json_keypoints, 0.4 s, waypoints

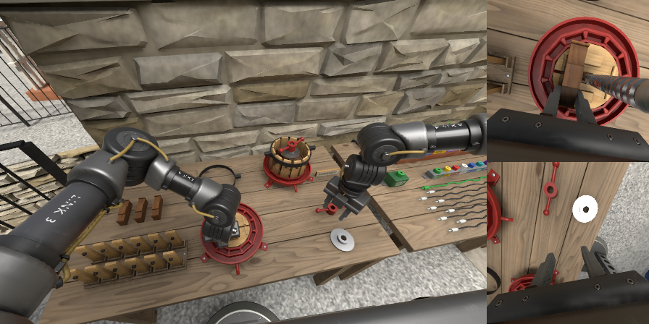R 400 -350 211, 0 1 -100, -83 -56 0, 50. L 402 32 103, 26 2 -97, 6 -100 0, 27. Base. Camera 130 -9 776, 68 -8 -73, -12 -99 0
{"right": {"points": [400.6, -350.5, 331.2, 429.0, -330.3, 211.2, 371.1, -369.1, 211.3]}, "left": {"points": [370.8, 30.4, 218.6, 403.5, 8.8, 102.8, 400.5, 55.9, 102.7]}, "base": [0.0, 0.0, 0.000]}

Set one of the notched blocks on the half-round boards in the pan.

{"right": {"points": [400.8, -349.8, 331.2, 429.1, -329.7, 211.2, 371.2, -368.4, 211.2]}, "left": {"points": [370.5, 30.7, 218.6, 403.8, 2.6, 102.8, 400.0, 62.7, 102.8]}}
